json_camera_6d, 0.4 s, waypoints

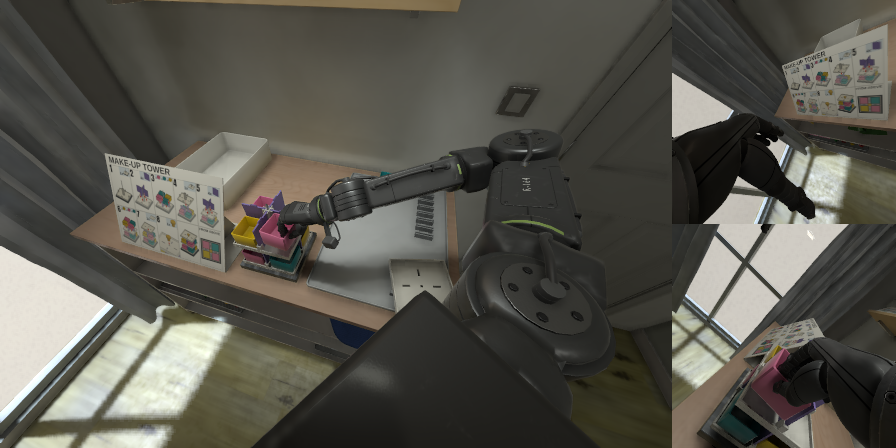R -114 27 549, -29 57 77, -92 -38 -6, 0, tips 13 36 103, 19 46 105, 5 44 105, -9 36 47, -18 35 43. L -486 93 283, 0 66 75, 61 59 -52, 81, tips 13 10 103, 18 -89 104, 3 -90 105, -11 -90 102, -24 -88 86. Base. Head -38 49. Camera 643, 0 -66 -75
{"right": {"position": [-0.114, 0.027, 0.549], "rotation": [-0.260, 0.728, -0.634, -0.921, -0.385, -0.064], "gripper": 0.000, "thumb": [0.013, 0.036, 0.103], "index": [0.019, 0.046, 0.105], "middle": [0.005, 0.044, 0.105], "ring": [-0.009, 0.036, 0.047], "little": [-0.018, 0.035, 0.043]}, "left": {"position": [-0.486, 0.093, 0.283], "rotation": [0.789, -0.463, 0.404, 0.615, 0.594, -0.518], "gripper": 0.081, "thumb": [0.013, 0.010, 0.103], "index": [0.018, -0.089, 0.104], "middle": [0.003, -0.090, 0.105], "ring": [-0.011, -0.090, 0.102], "little": [-0.024, -0.088, 0.086]}, "base": [0.000, 0.000, 0.000], "head": [-0.662, 0.854]}

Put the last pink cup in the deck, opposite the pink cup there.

{"right": {"position": [-0.113, 0.031, 0.554], "rotation": [-0.267, 0.727, -0.633, -0.919, -0.389, -0.059], "gripper": 0.000, "thumb": [0.018, 0.073, 0.075], "index": [0.014, 0.022, 0.091], "middle": [0.003, 0.023, 0.090], "ring": [-0.009, 0.036, 0.047], "little": [-0.018, 0.035, 0.042]}, "left": {"position": [-0.486, 0.093, 0.283], "rotation": [0.789, -0.464, 0.403, 0.615, 0.595, -0.518], "gripper": 0.081, "thumb": [0.013, 0.010, 0.103], "index": [0.018, -0.089, 0.104], "middle": [0.003, -0.090, 0.105], "ring": [-0.011, -0.090, 0.102], "little": [-0.024, -0.088, 0.086]}, "base": [0.000, 0.000, 0.000], "head": [-0.660, 0.853]}
